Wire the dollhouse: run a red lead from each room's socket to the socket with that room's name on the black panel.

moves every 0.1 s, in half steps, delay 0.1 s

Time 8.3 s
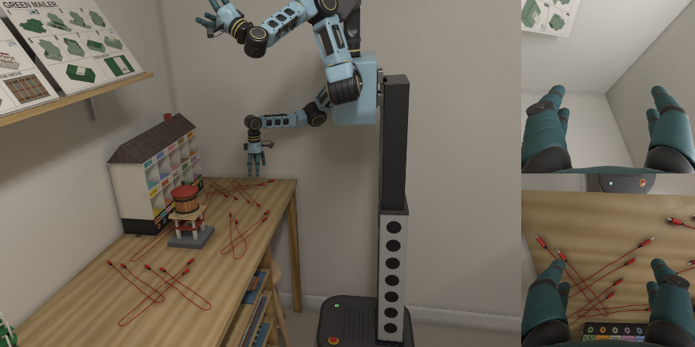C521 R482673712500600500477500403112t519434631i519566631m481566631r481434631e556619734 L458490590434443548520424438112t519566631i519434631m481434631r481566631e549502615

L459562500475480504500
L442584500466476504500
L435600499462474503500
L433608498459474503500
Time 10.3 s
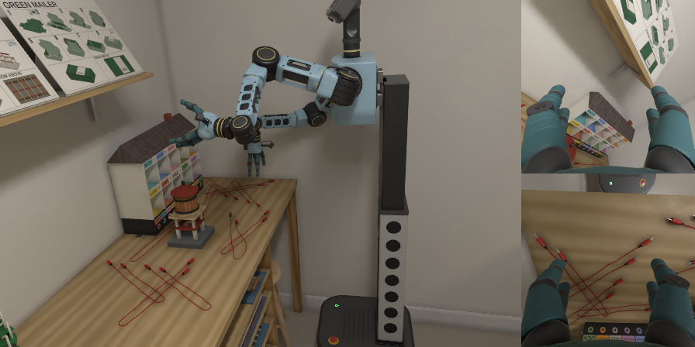C521 R482673712500600500477500403112t519434631i519566631m481566631r481434631e556620734 L431582573410497543529422555112t519566631i519434631m481434631r481566631e501545613

L536614438452492493500
L543610434453492491500
L549604431452494490500
L554600428453496489500
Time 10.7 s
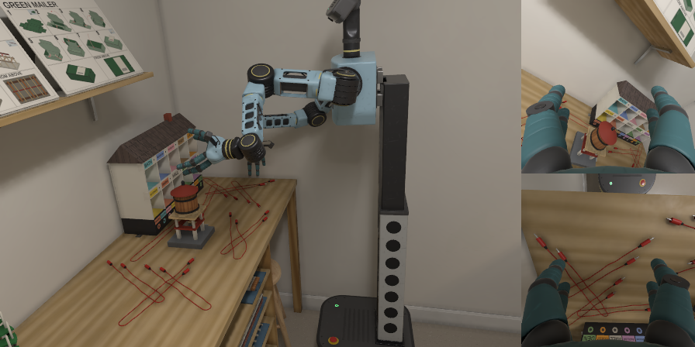C521 R482673712500600500477500403112t519434631i519566631m481566631r481434631e556620734 L436602563408511537523439576112t519566631i519434631m481434631r481566631e497558609

L559594426452496487500
L563588425452498487500
L570580423453498486500e502566466
L574574421453500486500
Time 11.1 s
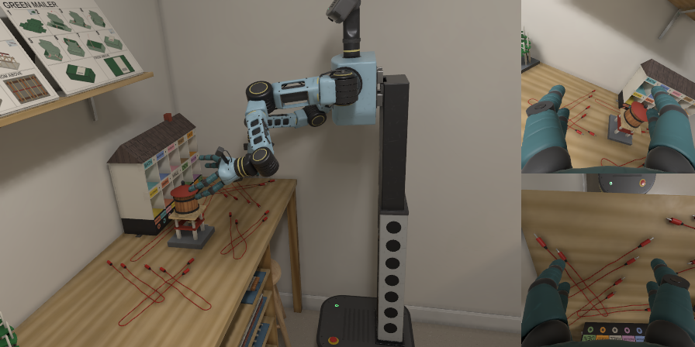C521 R482673712500600500477500403112t519434631i519566631m481566631r481434631e556620734 L445618550408527529518461590112t519566631i519434631m481434631r481566631e496571604

L577566419454502484500
L578560417453502483500
L581552417454504482500
L584542417454504482500
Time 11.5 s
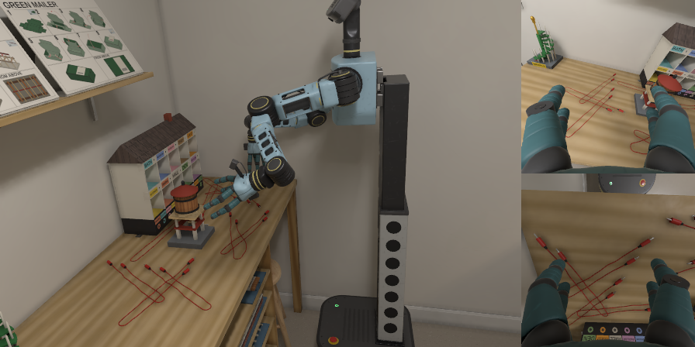C521 R482673712500600500477500403112t519434631i519566631m481566631r481434631e556620734 L457631537412542521516485598112t519566631i519434631m481434631r481566631e497583597

L585534415456504480500
L585526415456506480500
L587516417456506480500e523544455
L587508417457508479500e524540454
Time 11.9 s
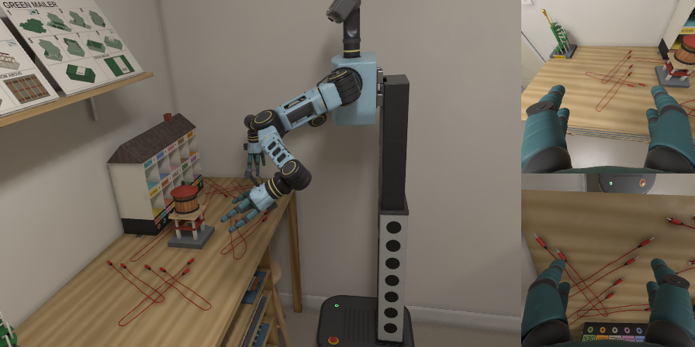C521 R482673712500600500477500403112t519434631i519566631m481566631r481434631e556620734 L471638522417555511519508598112t519566631i519434631m481434631r481566631e501593589

L587498417455508477500e526536455
L584492417457508476500
L581482420457508476500
L578474423460510476500
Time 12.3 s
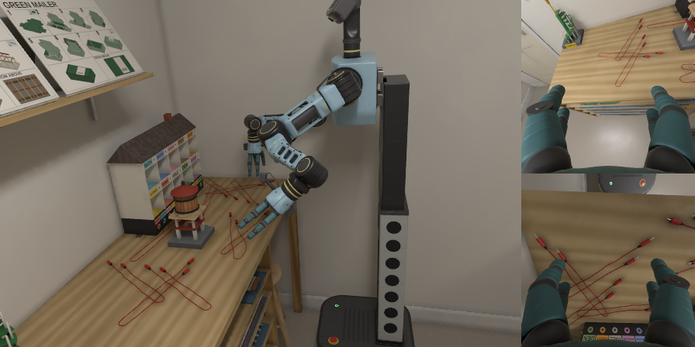C521 R482673712500600500477500403112t519434631i519566631m481566631r481434631e556620734 L485639508425567499526530592112t519566631i519434631m481434631r481566631e505599581

L574464427460510473500
L570458429460510473500
L566450430460510473500
L562444435461510471500
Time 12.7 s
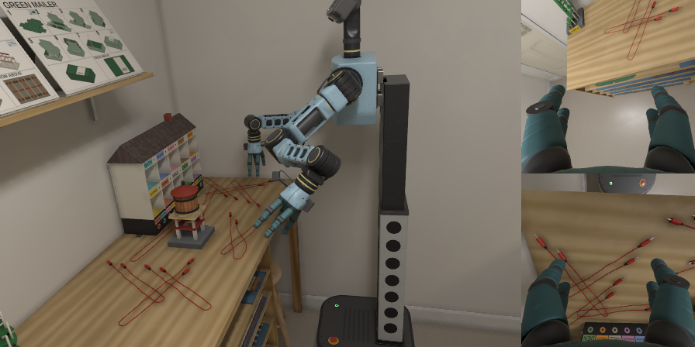C521 R482673712500600500477500403112t519434631i519566631m481566631r481434631e556620734 L498634495436576487537545581112t519566631i519434631m481434631r481566631e510604574

L555436439461512471500
L548434446465510473500
L533450462474508481500
L518472481
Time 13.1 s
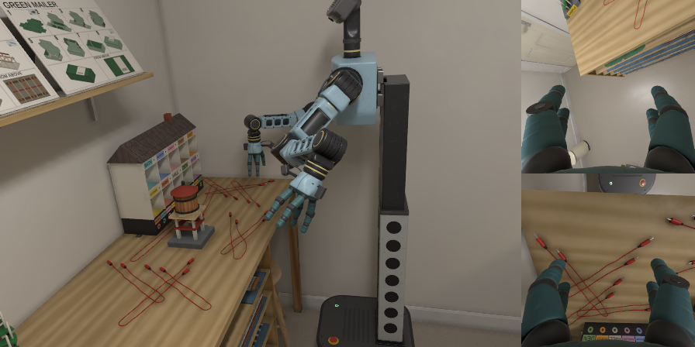C521 R482673712500600500477500403112t519434631i519566631m481566631r481434631e556620734 L507625484448581474550554567112t519566631i519434631m481434631r481566631e515606567

hold
hold
hold
hold
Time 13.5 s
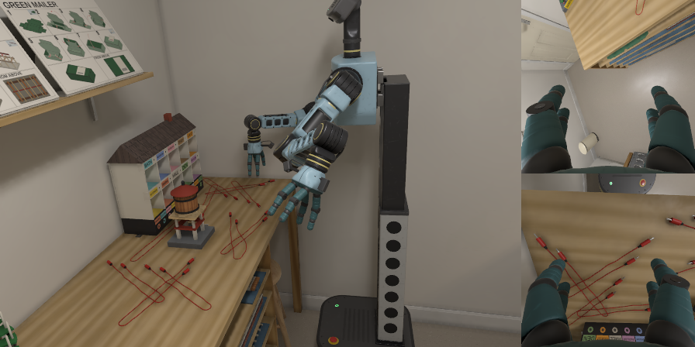C521 R482673712500600500477500403112t519434631i519566631m481566631r481434631e556620734 L509622481451582470554556563112t519566631i519434631m481434631r481566631e517607565

hold
L503498503
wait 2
L511472488488504489500
L519446474477508481500
L523422464467512471500
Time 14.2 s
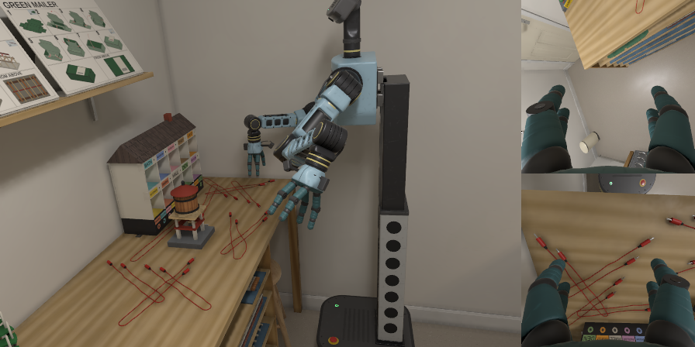C521 R482673712500600500477500403112t519434631i519566631m481566631r481434631e556620734 L510620480453582468556556561112t519566631i519434631m481434631r481566631e517607565

L519412465465512470500e515494473
L509410470464512469500
L499408477464512469500
L488408486464512469500
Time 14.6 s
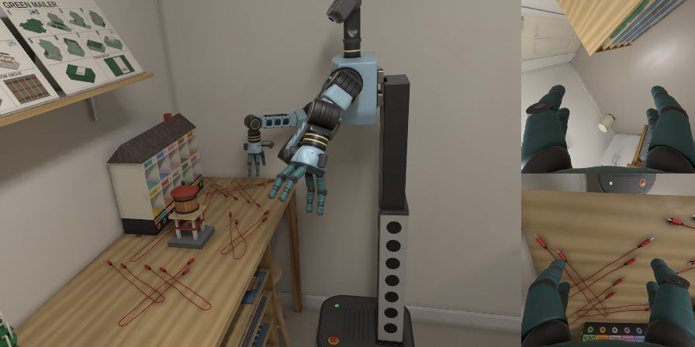C521 R482673712500600500477500403112t519434631i519566631m481566631r481434631e556619734 L512606474465582455569556546112t519566631i519434631m481434631r481566631e520606560

L481410493464512469500
L472414501464512469500
L463418510465514470500
L452422518465514470500
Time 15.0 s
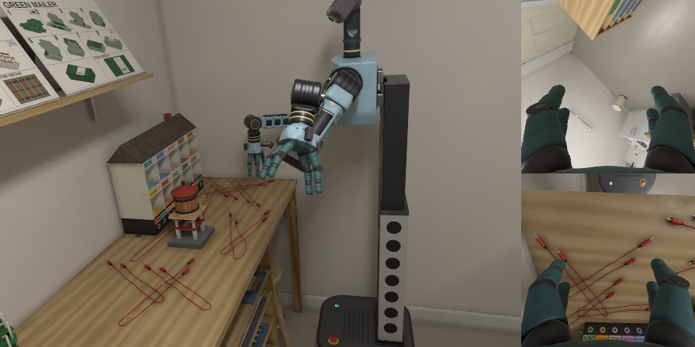C521 R482673712500600500477500403112t519434631i519566631m481566631r481434631e556619734 L509591472476577440582549530112t519566631i519434631m481434631r481566631e522605557

L444428527465514470500
L436438536464514469500
L429450543464514469500
L422464553465514470500
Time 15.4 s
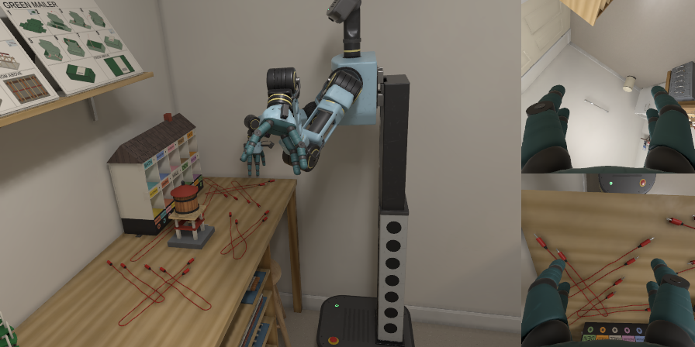C521 R482673712500600500477500403112t519434631i519566631m481566631r481434631e556619734 L499579476485567427592537514112t519566631i519434631m481434631r481566631e523606556

L417478562465514470500
L416494572465514470500
L416512577464516471500
L420534584464518471500
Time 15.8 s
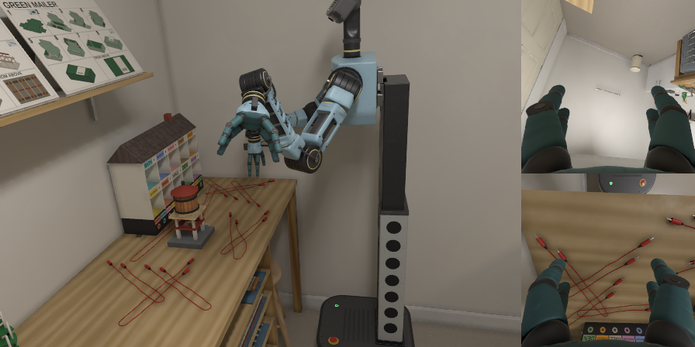C521 R482673712500600500477500403112t519434631i519566631m481566631r481434631e556619734 L485576486490553416598521501112t519566631i519434631m481434631r481566631e525609557

L425554586465518473500
L441562580470516477500
L458560565477512484500
L479540540486508489500
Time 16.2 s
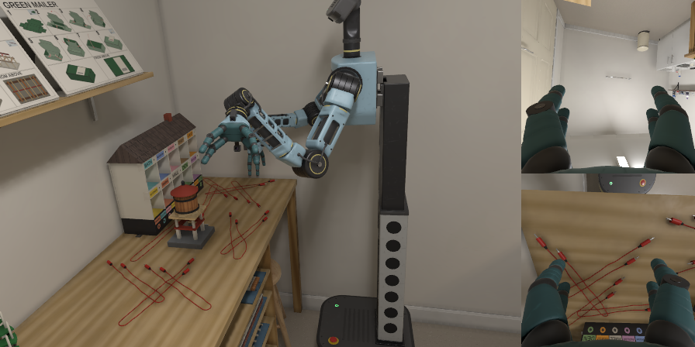C521 R482673712500600500477500403112t519434631i519566631m481566631r481434631e556619734 L473584499489538408599504490112t519566631i519434631m481434631r481566631e530617562

L492522520
L500504506499502499500
L503500503
hold
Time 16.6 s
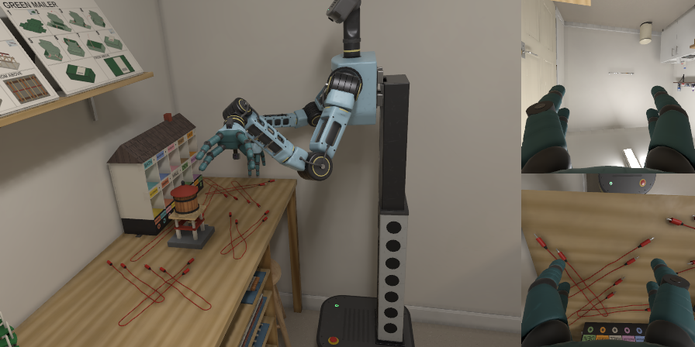C521 R482673712500600500477500403112t519434631i519566631m481566631r481434631e556619734 L470588503488534407599500487112t519566631i519434631m481434631r481566631e534620564

hold
B499501498
B497503493
B495507486
B492511477
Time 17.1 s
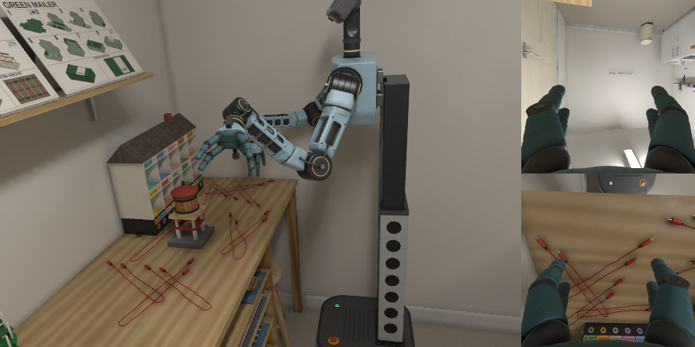C521 R483673712500600500476500403112t519434631i519566631m481566631r481434631e557619734 L469588503487534407599501486112t519566631i519434631m481434631r481566631e533620564

B489515469
B486519461
B483523454
B481526447
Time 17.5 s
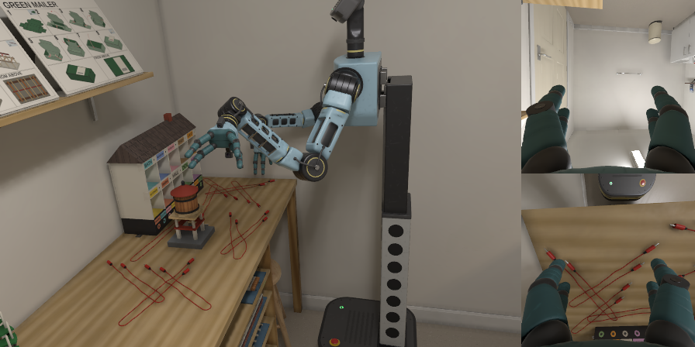C521 R491673715500600500468500405112t519434631i519566631m481566631r481434631e566620730 L461588508479534408598501478112t519566631i519434631m481434631r481566631e530620563

B479529441
B477533435
B475536430
B474538425
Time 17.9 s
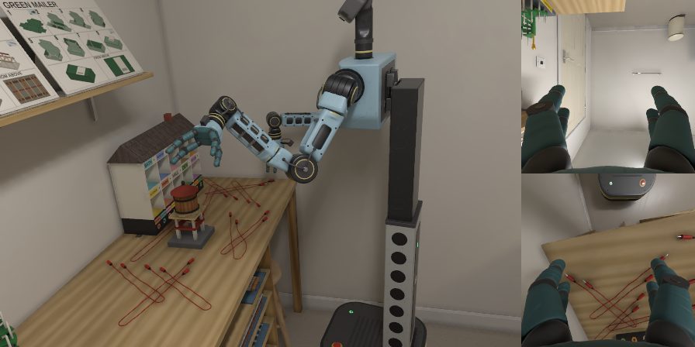C521 R508673718500600500453500412112t519434631i519566631m481566631r481434631e585619720 L445588518465534413593501463112t519566631i519434631m481434631r481566631e521620561

B473539421
B472541417
B471543414
B470545412
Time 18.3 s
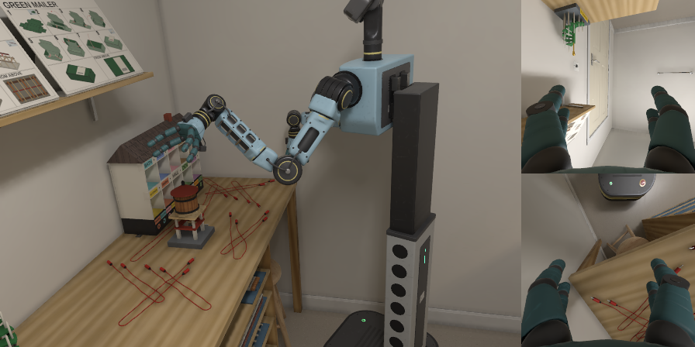C521 R532673716500600500435500424112t519434631i519566631m481566631r481434631e607619702 L426588535446534423582501443112t519566631i519434631m481434631r481566631e510620561

B470545411
B470545411
B470545412
B470544412
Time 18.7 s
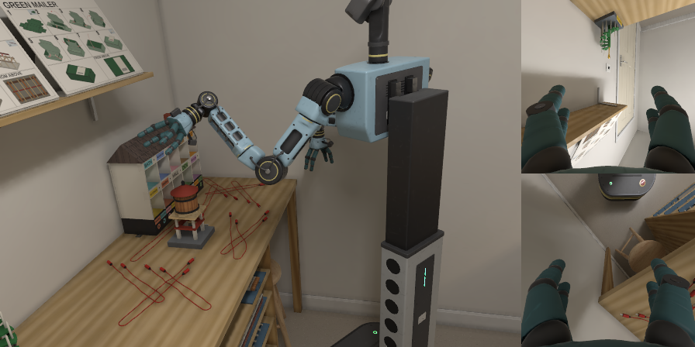C521 R558673709500600500418500443112t519434631i519566631m481566631r481434631e627619676 L410588560429534439565501424112t519566631i519434631m481434631r481566631e498620564

B471543414
B472542416
B472541420
B473538424
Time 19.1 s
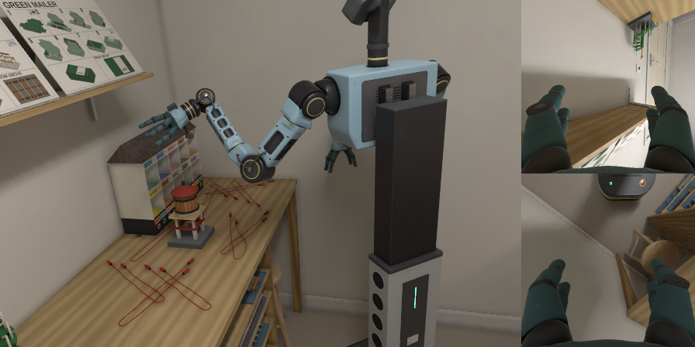C521 R580673695500600500406500465112t519434631i519566631m481566631r481434631e640619647 L401588587416534458545501411112t519566631i519434631m481434631r481566631e487620570

B475536428
B477533433
B479530439
B481527446
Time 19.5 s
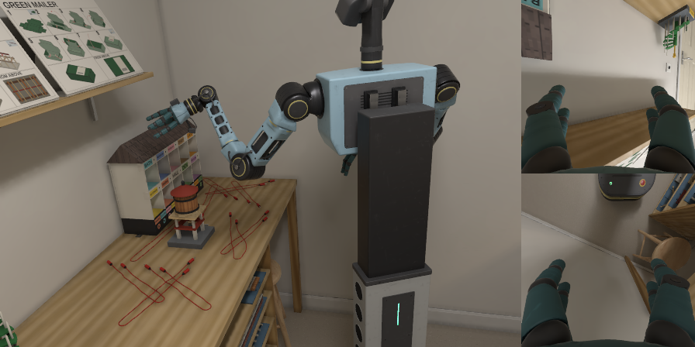C521 R596673680500600500401500485112t519434631i519566631m481566631r481434631e644619620 L398588611409534476526501403112t519566631i519434631m481434631r481566631e479620576

B483524453
B485520460
B488516467
B491512474
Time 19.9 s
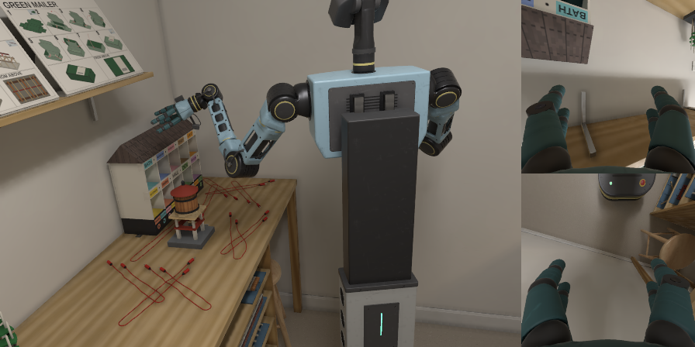C521 R605673668500600500400500499112t519434631i519566631m481566631r481434631e644619602 L399588628407534489512501401112t519566631i519434631m481434631r481566631e474620582

B494508483
B497504491
B494500492
B482497481
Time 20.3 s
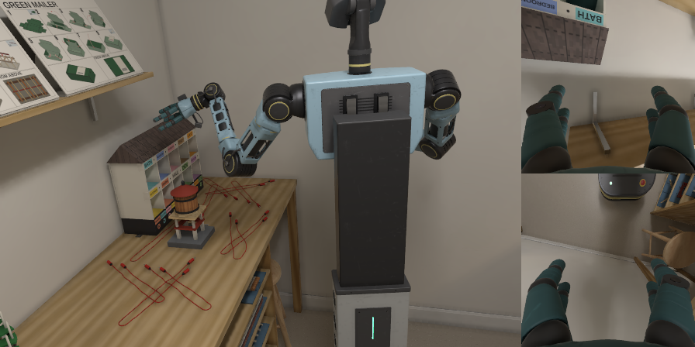C521 R608673663500600500400500504112t519434631i519566631m481566631r481434631e644619595 L400588634406534494506501400112t519566631i519434631m481434631r481566631e473620584

B466495465
B453495451
B447495444
B449495446
